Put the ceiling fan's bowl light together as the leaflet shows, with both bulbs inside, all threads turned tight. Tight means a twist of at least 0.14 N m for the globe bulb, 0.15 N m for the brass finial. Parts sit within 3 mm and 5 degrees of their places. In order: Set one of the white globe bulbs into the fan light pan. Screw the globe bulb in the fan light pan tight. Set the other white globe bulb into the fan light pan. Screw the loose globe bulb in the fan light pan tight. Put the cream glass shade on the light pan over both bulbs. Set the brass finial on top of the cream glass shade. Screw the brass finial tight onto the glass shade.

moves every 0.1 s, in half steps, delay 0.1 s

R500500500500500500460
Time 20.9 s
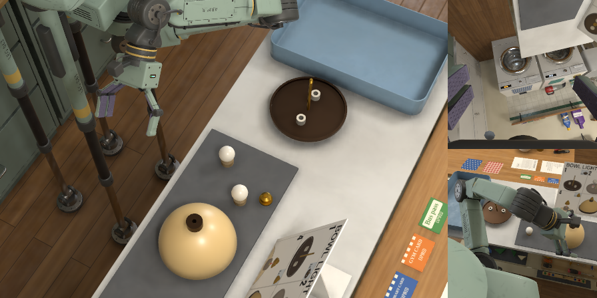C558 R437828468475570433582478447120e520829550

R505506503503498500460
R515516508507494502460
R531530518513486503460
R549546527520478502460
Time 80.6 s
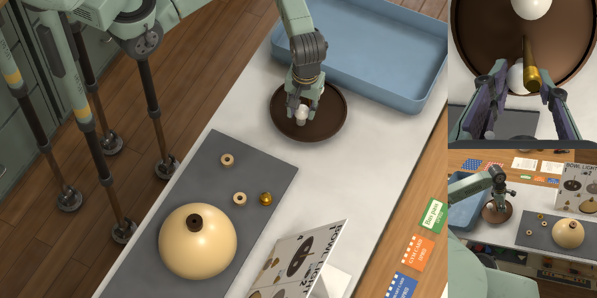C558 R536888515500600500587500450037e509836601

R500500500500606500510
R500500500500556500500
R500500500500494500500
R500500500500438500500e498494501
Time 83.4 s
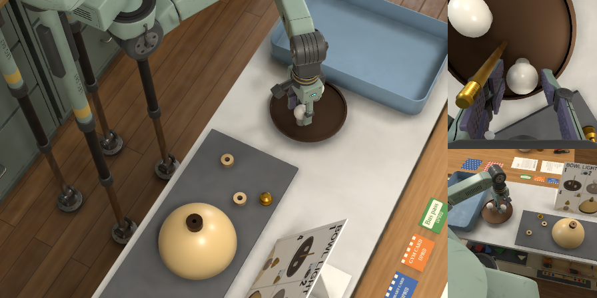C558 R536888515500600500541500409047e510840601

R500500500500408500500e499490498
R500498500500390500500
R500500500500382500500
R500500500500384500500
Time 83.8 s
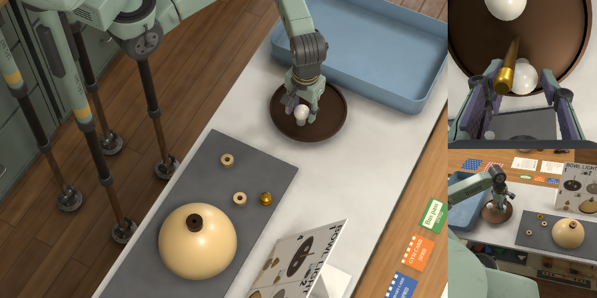C558 R536888515500600500583500444047e509838601

R500500500500384500500
R500498500499384498500
R500500500500394500484
R500500500500444500500
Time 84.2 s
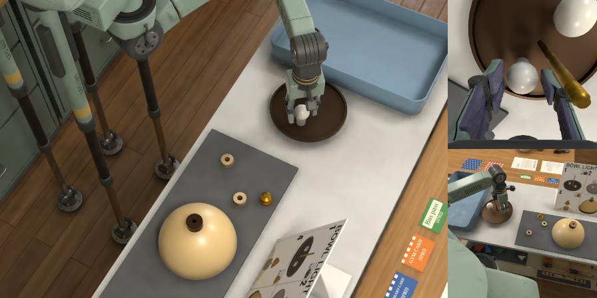C558 R536888515500600500597500524047e508832601

R500500500500506500500
R500500500500562500500
R500500500500598500500
R500500500500614500500
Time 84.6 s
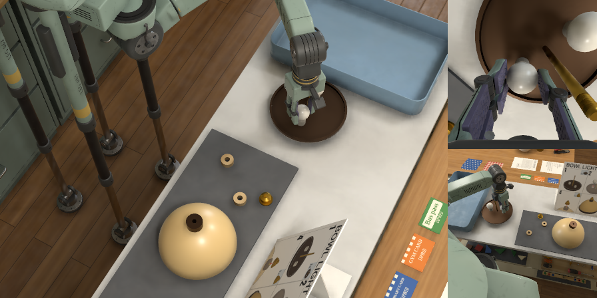C558 R536888515500600500595500531038e508832601

R500500500500616500491
R500500500500618500500
R500500500500616500500
R500500500501618502500
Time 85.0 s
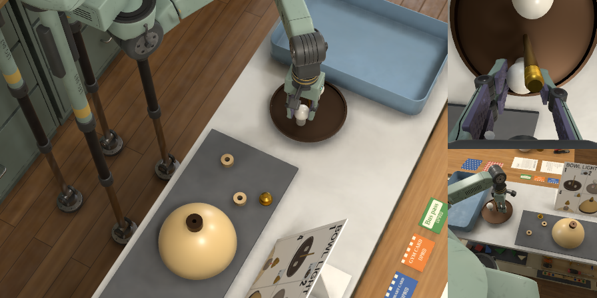C558 R535888515500600500587500451037e509837601

R500500500501608502510
R501500502500564500500
R500502500500518500500
R500502500501492502500
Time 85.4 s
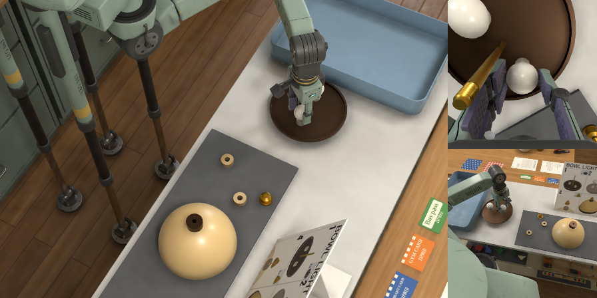C558 R536888515501600500535500406045e510841601

R500500500501488502500
R500500500500488500500
R500500500500480500500
R500500500500446500500
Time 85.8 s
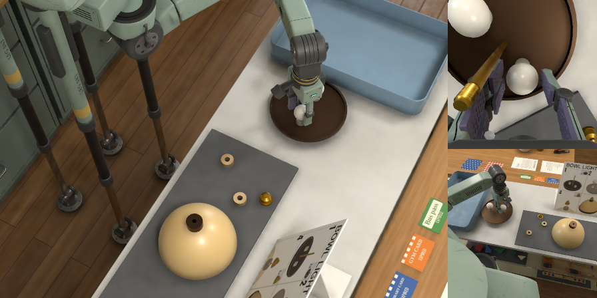C558 R536888515500600500541500409047e510841600

R500500500500408500500
R500500500500388500500
R500500500500384500500
R500500500499384498500e494480502
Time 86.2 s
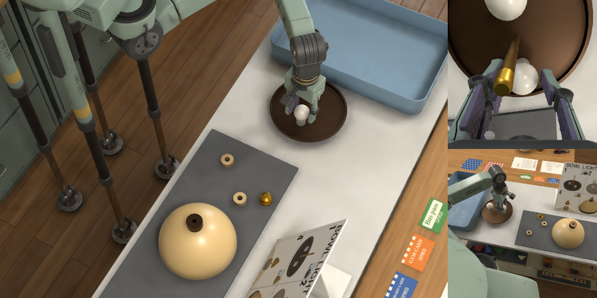C558 R536888515500600500583500444047e509837601

R500498500499382498500
R500500500500384500500
R500500500500394500484
R500500500500444500500
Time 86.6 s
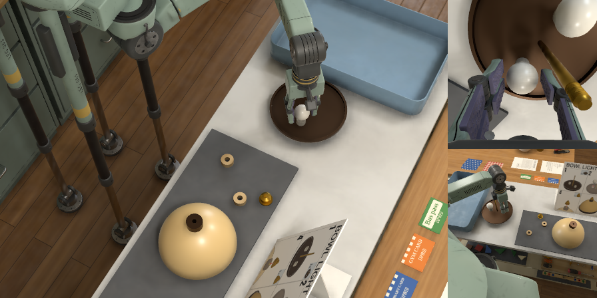C558 R536888515500600500597500524047e508832601

R498498501500504500500
R500500500500562500500
R500500500500598500500
R500500500500612500500
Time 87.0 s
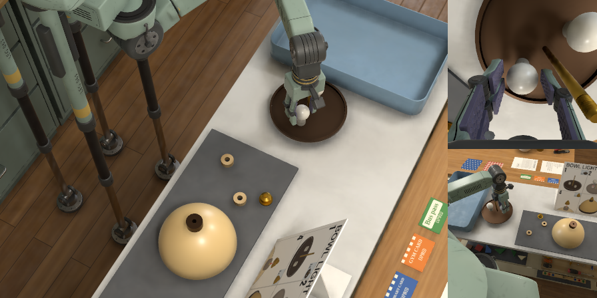C558 R536888515500600500595500530046e508832601

R500502500500616500500
R500502500501616502500
R500502500501612502500
R500502500500586500491
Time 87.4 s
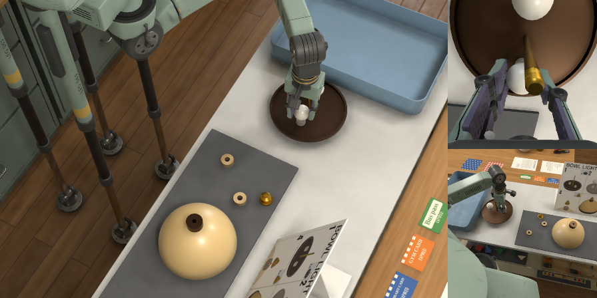C558 R536888515500600500587500451037e509837601

R500502500500556500500
R500502500500542500500
R500502500500538500500
R500502500500538500500
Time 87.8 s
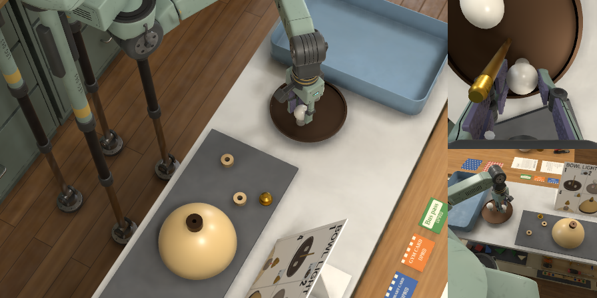C558 R536888515500600500554500416037e510840601

R500502500501534502510
R500502500500508500500
R500500500500476500500
R500500500500434500500
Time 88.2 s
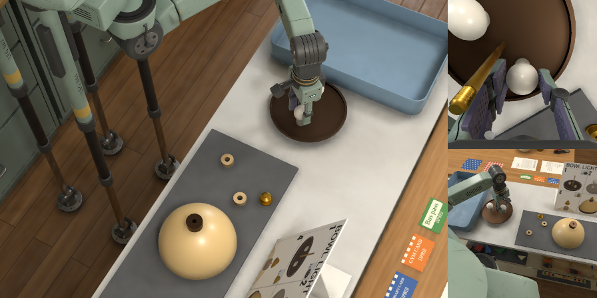C558 R536889515500600500536500407044e510841601

R500500500500402500500e497486500
R500500500500388500500
R500498500500384500500
R500498500500384500500
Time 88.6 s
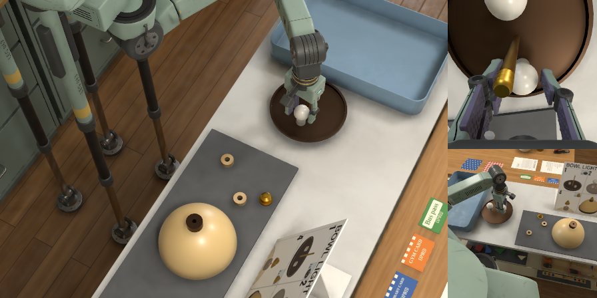C558 R536889515500600500583500445047e509838601

R500500500500384500500
R500500500499384498500
R500500500499394498500
R500500500500430500500
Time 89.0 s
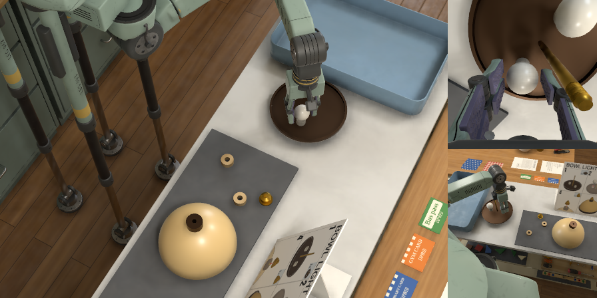C558 R536889515500600500597500524047e508832601

R500500500500472500500
hold
hold
R500500500500516500484
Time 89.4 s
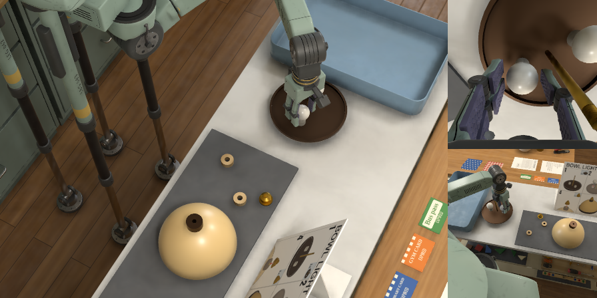C558 R536889515500600500584500554047e507830601

R498500501500536500500
R498500501500570500500
R500500500500596500500
R500500500501612502500
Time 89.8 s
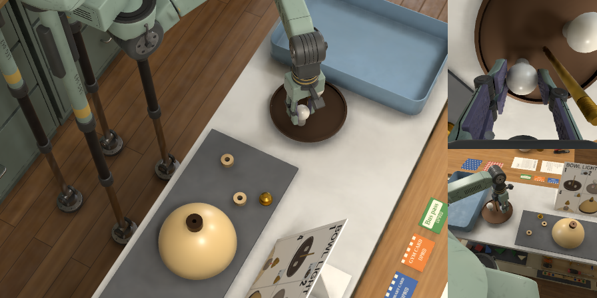C558 R536889515500600500595500530038e508832601

R500500500501612502500
R500500500500584500491
R499500498500556500500
R500500500500542500500
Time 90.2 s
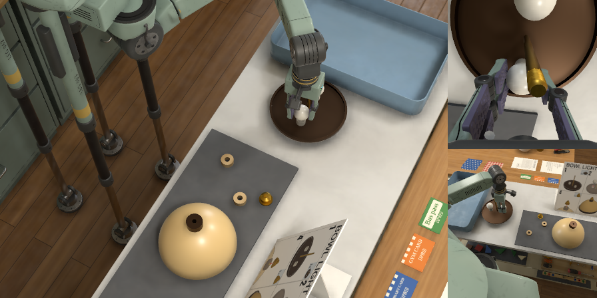C558 R536889515501600500591500458037e509837601

R500500500500538500500
R500500500500538500500
R500500500501544502500
R500500500501570502500e506522498
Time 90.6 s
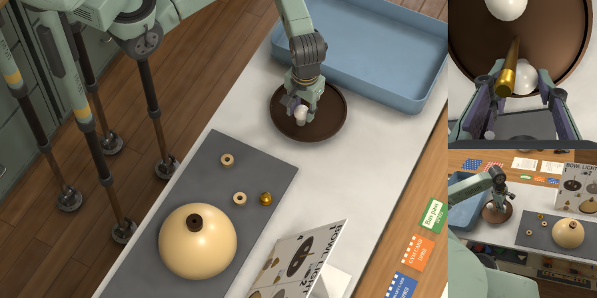C558 R536889515501600500575500434037e509839601

R498500501500586500510
R500500500501552502500
R500500500501494502500
R499500498500438500500
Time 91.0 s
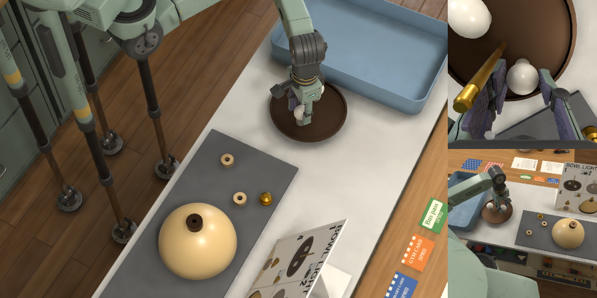C558 R536889515501600500538500407044e510842601

R500500500500404500500
R500500500500388500500
R500500500500384500500
R500500500500384500500
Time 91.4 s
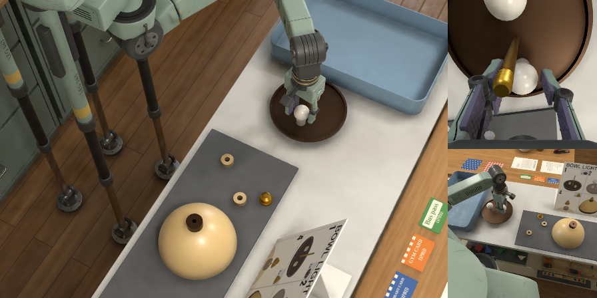C558 R536889515500600500577500436047e509839601

R500500500500384500500
R500500500499382498500
R498500501499392498484
R500498500500444500500
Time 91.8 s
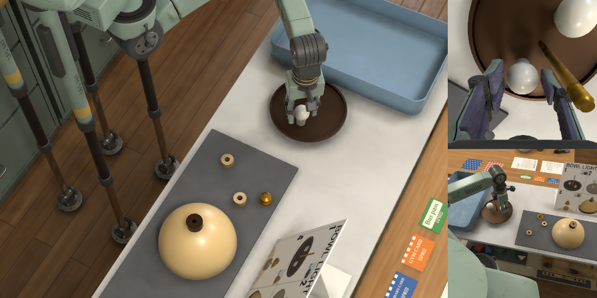C558 R535889515500600501597500525047e508833601

R500498500500506500500
R500500500500564500500
R500502500500598500500
R500502500500614500500
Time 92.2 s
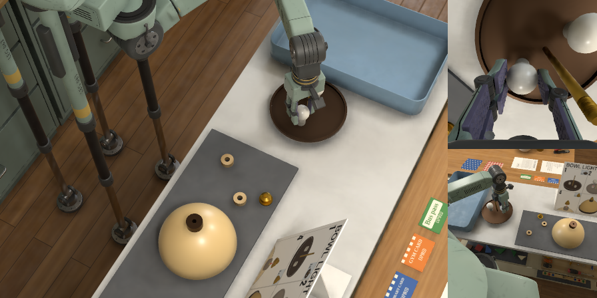C558 R536889515500600500595500531038e508832601

R500502500500614500491
R500502500501616502500
R500502500501618502500
R500502500500618500500
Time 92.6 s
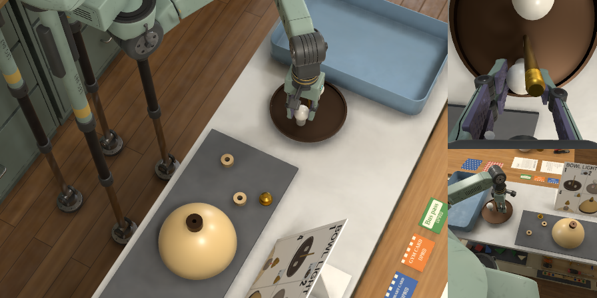C558 R536889515500600500587500451037e509837601

R500502500501608502510
R500502500501554502500
R500502500500494500500e502506499
R500500500500438500500
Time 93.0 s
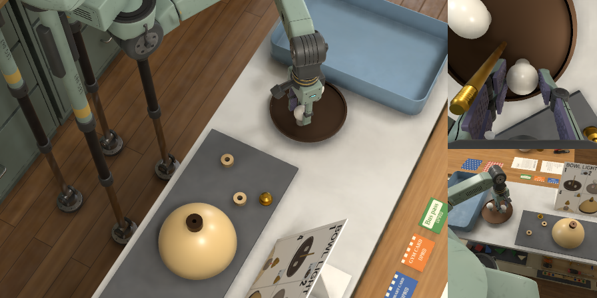C558 R536889515500600501538500407044e510841600

R500498500500402500500
R500498500500386500500
R500500500499384498500
R500500500499384498500
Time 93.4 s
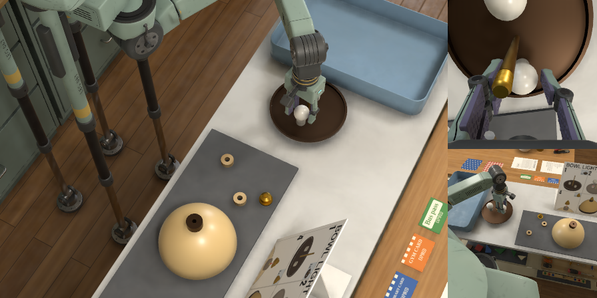C558 R536889515500600501583500445047e510839601

R498500501500382500500
R500500500500386500500
R500500500500394500483
R500500500500442500500
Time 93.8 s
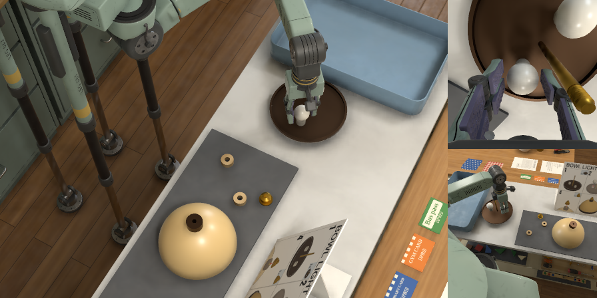C558 R535889515500600501599500514047e508833601

R500500500500506500500
R500500500500564500500
R500500500500598500500
R500500500498614501500
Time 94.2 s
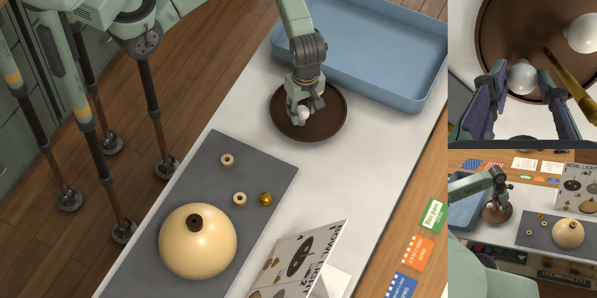C558 R536889515500600501595500531037e508832601

R500500500498614501492
R500502500500616500500
R500502500501616502500
R500502500501618502500
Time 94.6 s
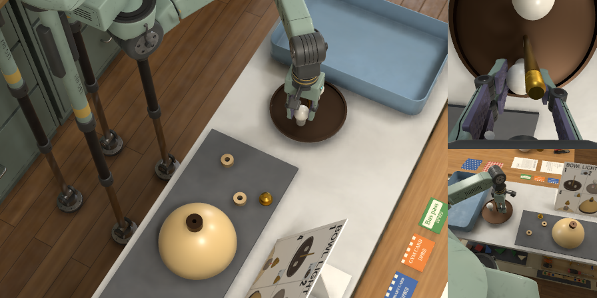C558 R536889515500600500588500452037e509838601

R500502500500604500510e506528498
R500500500500556500500
R500500500501496502500
R500500500501438502500
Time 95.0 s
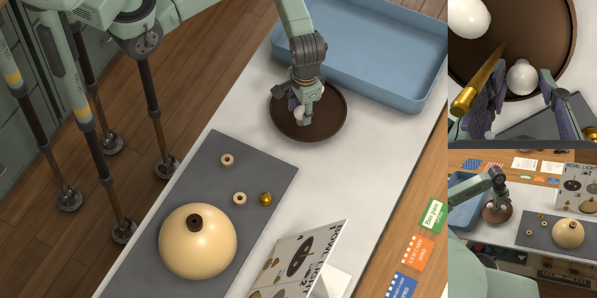C558 R536889515500600500538499408045e510843601

R500500500500402500500
R500500500500388500500
R498500501500382500500
R500500500500384500500
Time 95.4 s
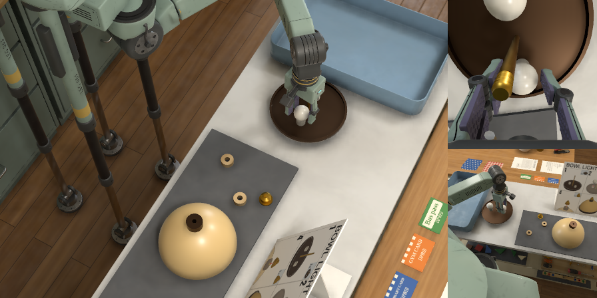C558 R536889515500600500583500444047e510839601

R500500500500384500500
R500500500500384500500
R500500500500392500484
R500498500499444498500
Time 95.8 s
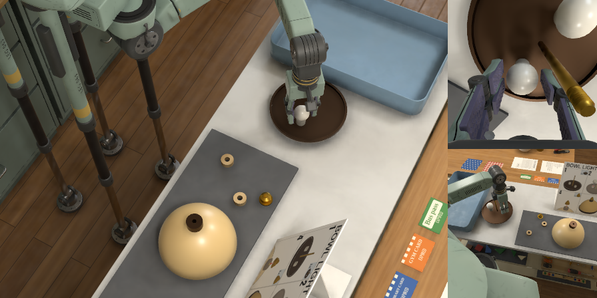C558 R535889515500600500597500524047e508833601

R500500500500502500500
R500500500500540500500
R500500500500554500500
R500500500500558500500
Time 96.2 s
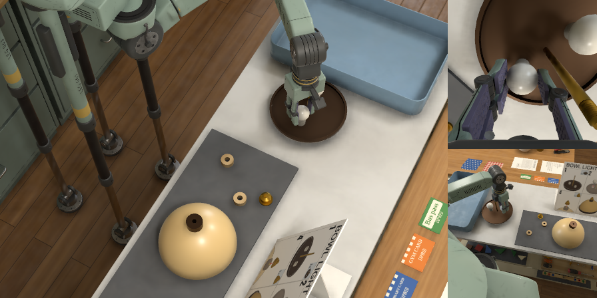C558 R536889515500600500591500541038e508832601

R500500500500558500491
R500500500500558500500
R500500500500558500500
R500500500500556500500
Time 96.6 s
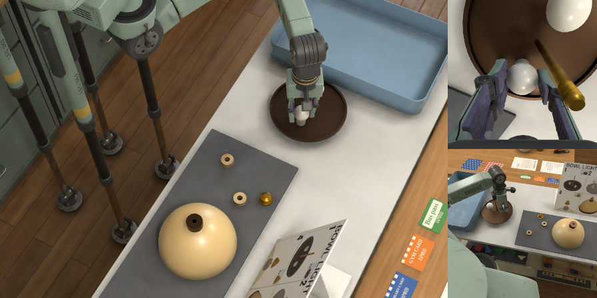C558 R536889515500600500600500501037e509835601

R500500500500558500500
R500500500500558500500e504520499
R500500500500556500500
R500500500500556500500
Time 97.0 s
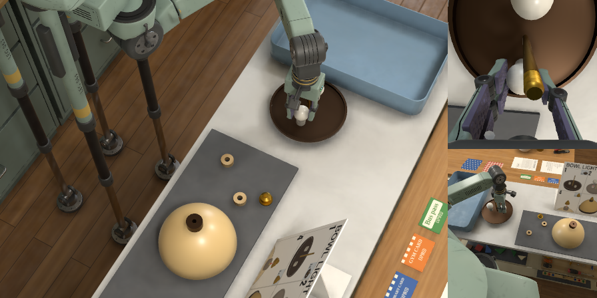C558 R536889515500600500589500455037e509838601

R500502500500556500500
R500502500500558500500
R500502500500558500500
R500502500500558500500
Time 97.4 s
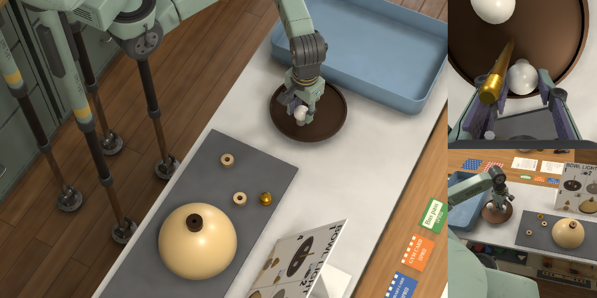C558 R536889515500600500568500426037e510841601

R500500500500486500500
hold
hold
hold
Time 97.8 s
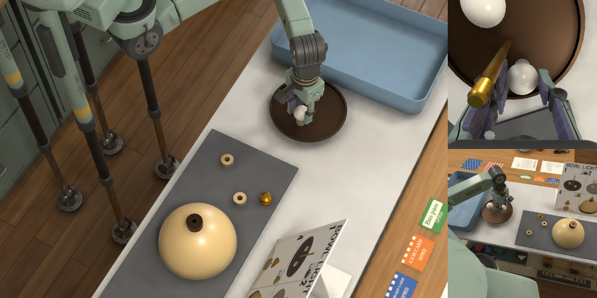C558 R536889515500600500560500420037e510841601

hold
R500502500500508500500
R500502500500518500500
R500502500500524500500
R500502500500524500500
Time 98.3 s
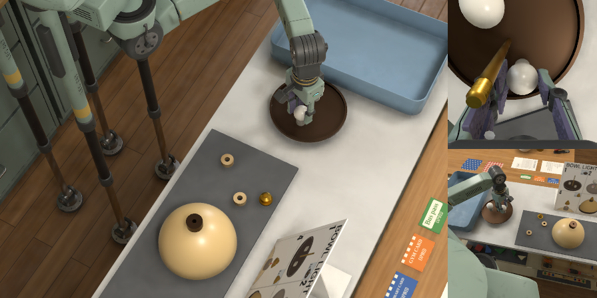C558 R536889515500600500558500418037e510841601

R500502500500516500500
hold
hold
R500502500500502500511
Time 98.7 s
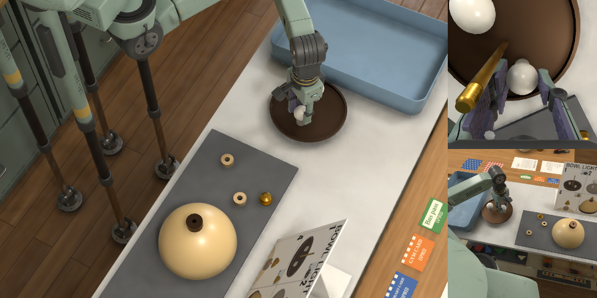C558 R536889515500600500547500412037e510842601

hold
hold
hold
R500498500500500500508
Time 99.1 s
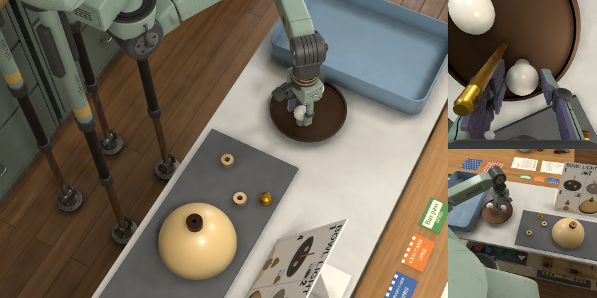C558 R536890515500600500546500411048e510842601

R500484500
R497468497499498498511
R483454480495490494500
R465448461491480489500
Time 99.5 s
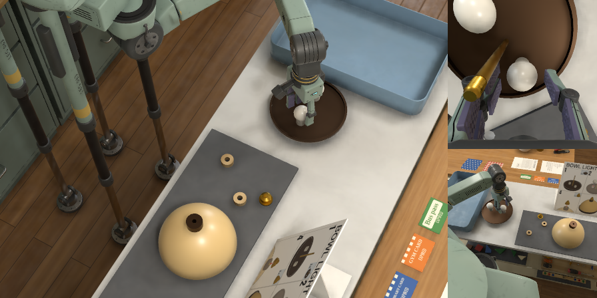C558 R535886515501600500547499412059e510840601

R446456441484470484500
R433466426476462481500
R426474418473458481500
R425476417473458486500
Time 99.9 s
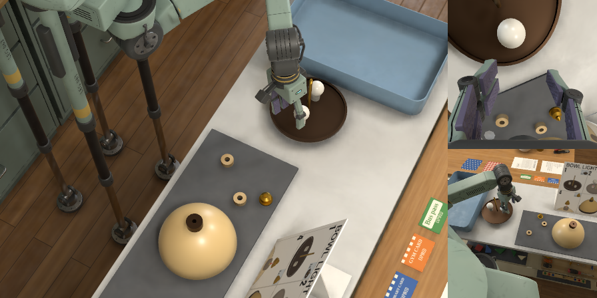C558 R525877504512599490562485423062e510834598

R426476418474458493500
R425476417474458501500
R426476418478460508500
R424476418480460514500e519470416
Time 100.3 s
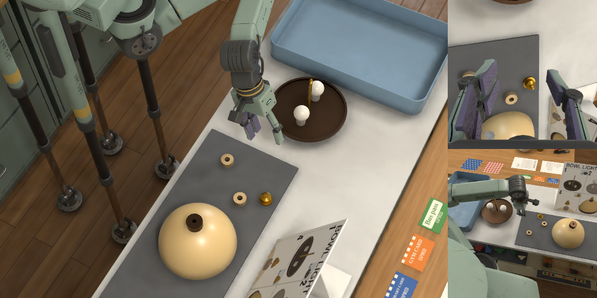C558 R510872487524595478581468450062e512826588

R425476419483460517500e519478414
R425476419483462520500e521500404
R425476419484462521500e516498403
R424476418484462521500e507492403
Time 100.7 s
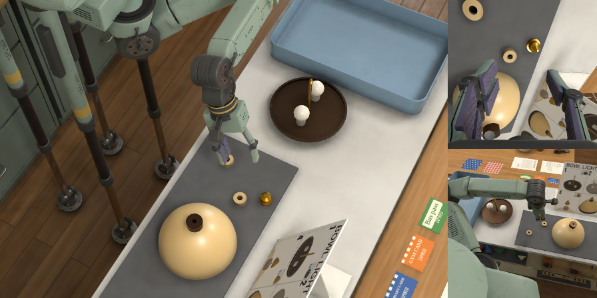C558 R494867470520594473594474479062e516821569

R425476419485462520500e505502397
R425478422487462522500e499504399
R429480424487464522500e492496410
R435480432488468517500e491508411
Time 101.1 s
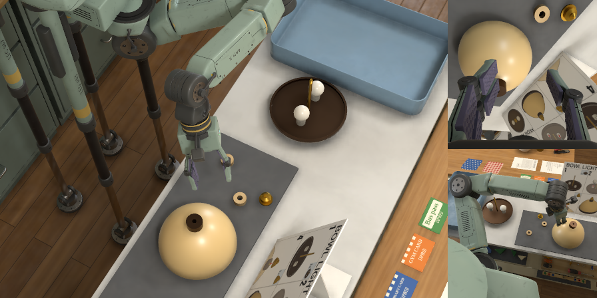C558 R478862453514594468599488508062e517821548

R452484449490476513500e494516430
R470490468495484509500e494508458
R486494483497492505500
hold
